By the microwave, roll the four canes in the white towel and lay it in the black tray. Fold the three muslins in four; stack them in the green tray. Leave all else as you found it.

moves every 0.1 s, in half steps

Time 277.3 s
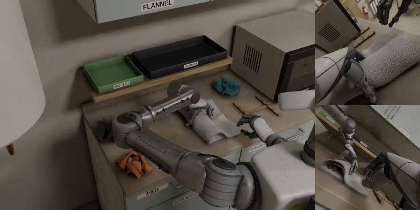C537 R591731514461561569469421553016t516534634i525566635m507566635r489567632e698754451 L549743539504600502411505455104t508519628i524395637m507390635r489389631e474684457

Lt500502500i500493498r500501500
Lt498505498i500497499m500502500r500504500
Lt498500500i500503501m500505501r500505500
Lt498493502i500508502m500506500
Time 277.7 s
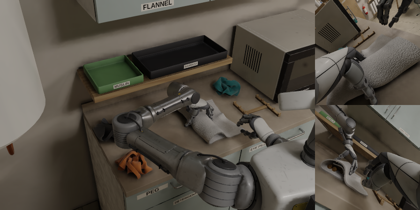C537 R591731514461561569469421553016t516534634i525566635m507566635r489567632e698754451 L549743539504600502411505455104t507521628i524394637m506392636r489393631e474684457

Lt498492503m500506500
Lt498494502r500501500
Lt497496502i500504501r500501500
L501500498t497497501m500502500r500502500
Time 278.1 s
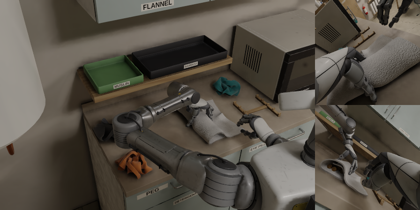C537 R591731514461561569469421553016t516534634i525566635m507566635r489567632e698754451 L549743539504600502411505455101t508514631i524397638m506396635r489394631e474684457

Lt497497501
L503498499t499486501i500513499m500512500r500504500
Lt499487500r500507500
Lt499486501i500514498m500512500r500510500
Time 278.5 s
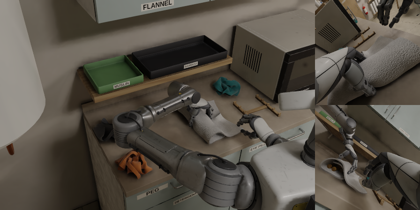C537 R591731514461561569469421553016t516534634i525566635m507566635r489567632e698754451 L550743539504600502411505455080t510502634i524407637m506405635r489399631e474684457

L501500498t499487503i500512497m500511499r500511500
L503498499t499485503i500514498m500513499r500511500
Lt499489501r500511500
L503500499t499493500i500506499r500511500
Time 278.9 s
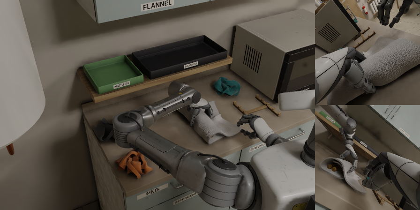C537 R591731514461561569469421553016t516534634i525566635m507566635r489567632e698754451 L550743539504600502411505454067t510498635i525416635m507415635r489412632e475683458

Lt499491500i500506499
Lt500485500i499509499m500507499r500508500
L501500498t500483501r500503499
L503500499t500483501i499509499r500504499
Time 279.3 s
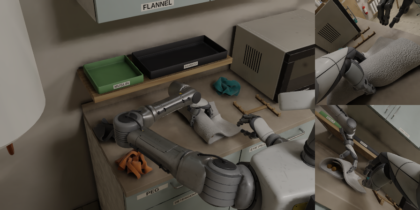C537 R591731514461561569469421553016t516534634i525566635m507566635r489567632e698754451 L550743540504600502411505455066t510499635i525417635m507417635r488414632e475684458

Lt500482501m500507499
Lt500482501r500503499
L502498501t500482501
Lt500482501
Lt500482501
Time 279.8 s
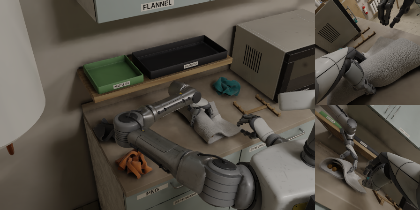C537 R591731514461561569469421553016t516534634i525566635m507566635r489567632e698754451 L551743540504600502411505455066t510500634i525418635m507417635r488414631e475684458

L503500499t500482501
Lt500482501
Lt500482501
Lt500482501
Lt500482501
Lt500482501
Lt500482501
Lt500482501
Lt500482501
Lt500482501
Lt500481501
Lt500481501
Lt500482501
Lt500482501
Lt500482501
Lt500482501
L503498499t500481501i500509499
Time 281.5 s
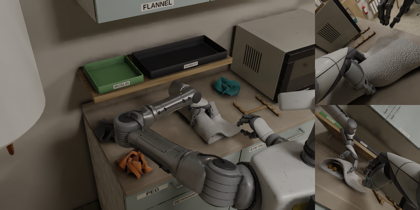C537 R591731514461561569469421553016t516534634i525566635m507566635r489567632e698754451 L551743540504600502411505455066t510500634i525418635m507417635r488415631e475684458

L503496499t500480501
L501492498t500480500
L501484496t500480500
L501476496t500480500i499509498m499507499
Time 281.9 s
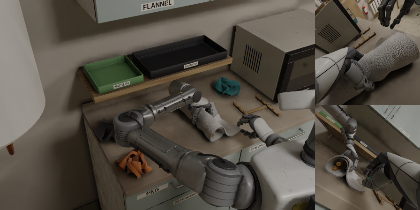C537 R591731514461561569469421553016t516534634i525566635m507566635r489567632e698754451 L551742540504600502411505455049t512488635i525424635m507422634r488417631e475683458

L501470496t500485498i499510498m500509499r500502500
L503468497t500484497i499513498m500512499
L504466495t501484497i499514498m500513499r500502500e499478502
L502468494t501483497i499514498m500513499
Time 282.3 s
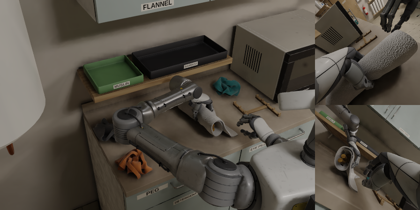C537 R591731514461561569469421553016t516534634i525566635m507566635r489567632e698754451 L551735539504600502411505455037t513483634i524431634m507429635r488419631e475680458

L499470496t501483497
L501474496t501486498i500509499
L501480496t501489499m499509498
L501486498t501491499i500506499m499508498
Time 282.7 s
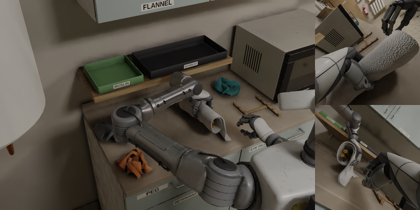C537 R591731514461561569469421553016t516534634i525566635m507566635r489567632e698754451 L551731539504600502411505455037t513486634i525434635m507432636r488419631e474677458

L501490498t501492499
Lt501492499i499504499m500507498r500500501
Lt501492499
Lt501493500i500503500
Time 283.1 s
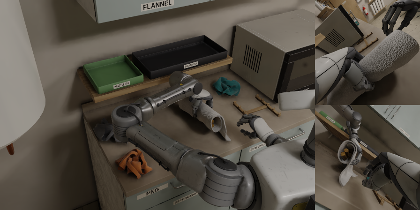C537 R591731514461561569469421553016t516534634i525566635m507566635r489567632e698754451 L551731539504600502411505455038t512488634i525434635m507433637r488419632e474676458

hold
Lt501493500i500502500m499505499r500501500
hold
hold
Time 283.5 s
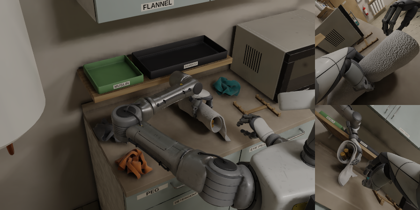C537 R591731514461561569469421553016t516534634i525566635m507566635r489567632e698754451 L551731539504600502411505455039t512489634i525434636m507433637r488420632e474676458

Lt501493500m500505498
hold
L501498498r500501500
Lt501491500i500500499m500502498
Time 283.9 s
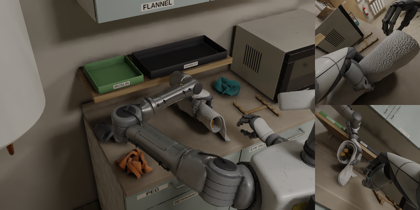C537 R591731514461561569469421553016t516534634i525566635m507566635r489567632e698754451 L551731539504600502411505455040t512489634i525434636m507433637r488420632e474676458

L501494496t502488500i500495499m500496498r500503500
L502490494502500501500t502486500i500491499m500492498r500503500
L502486492t502486500i500493500r500503500
L502484492504500501500t501494499i500501500m499502499
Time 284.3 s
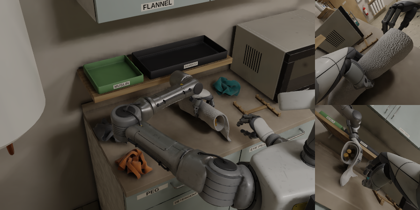C537 R591731514461561569469421553016t516534634i525566635m507566635r489567632e698754451 L552729538504600503411505455041t513481635i525424636m507424636r488421632e474676458

L502482492t501491499i499507500m499507499r500506499
L502478492503500503500t501485497i499512498m499510498r500509499
L505476491503500503500t502477495i499514496m500510497r500511499
L506474489504500501500t502477495r501511500
